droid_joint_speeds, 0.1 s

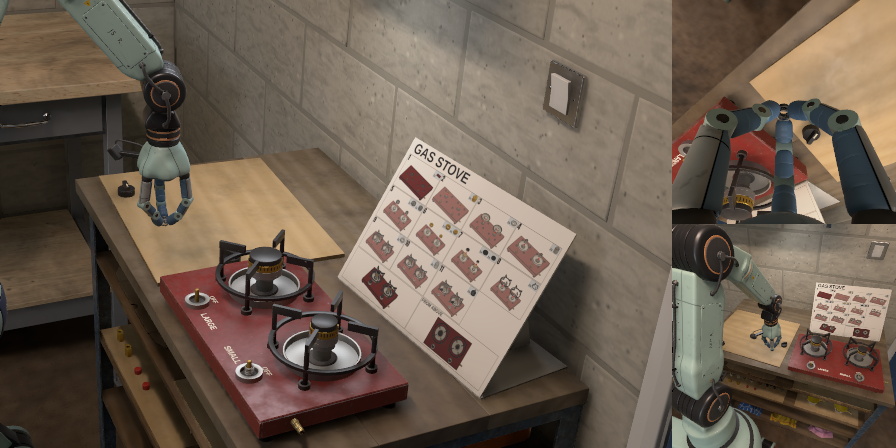R joints 9 8 125 3 38 -34, 356 -52 117, 0 1 -100, 92 40 1, 9, tips 0 -13 146, 11 6 146, -10 6 146. Torso joints 273. Base. Camera -149 -1677 988, 42 79 -46, 90 -44 7

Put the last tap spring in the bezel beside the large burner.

[0.61, 0.13, -0.17, 0.13, 0.07, -0.70, 1.00, 0.000, 0.000, 0.000, 0.000, 0.000, 0.000, 0.000, 0.000, 0.000, 0.000, 0.000, 0.000, 0.00]
